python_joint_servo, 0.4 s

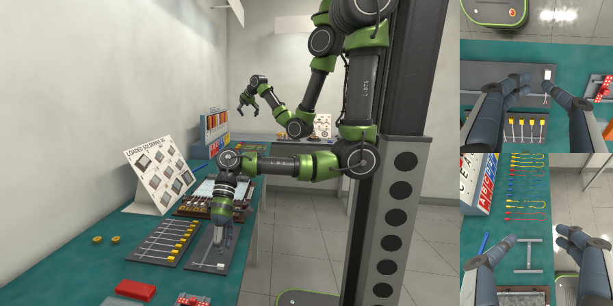R joints 35 9 127 0 -87 126, 446 -562 370, -1 -63 -78, -100 -7 7, 62, tips 0 -40 146, 12 39 146, -12 39 147. L joints 7 -10 102 -39 -85 -99, 400 327 64, 0 -1 -100, 5 100 -1, 15, tips 0 17 145, 12 -16 147, -12 -16 147. Torso joints 749. Base. Camera 258 905 481, 20 -95 -24, -98 -20 0
right.servo_j([0.606, 0.163, 2.223, 0.002, -1.512, 2.192])
right.gripper.move(0.062)
right.move_thumb(0.000, -0.040, 0.146)
right.move_index(0.012, 0.039, 0.146)
right.move_middle(-0.012, 0.039, 0.147)
left.servo_j([0.124, -0.172, 1.778, -0.675, -1.481, -1.728])
left.gripper.move(0.015)
left.move_thumb(0.000, 0.017, 0.145)
left.move_index(0.012, -0.016, 0.147)
left.move_middle(-0.012, -0.016, 0.147)
torso.move(0.749)
base.move(0.000, 0.000, 0.000)

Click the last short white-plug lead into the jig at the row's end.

right.servo_j([0.606, 0.162, 2.224, 0.002, -1.512, 2.192])
right.move_thumb(0.000, -0.040, 0.145)
left.servo_j([0.182, -0.149, 1.704, -0.691, -1.464, -1.675])
left.move_middle(-0.012, -0.015, 0.147)
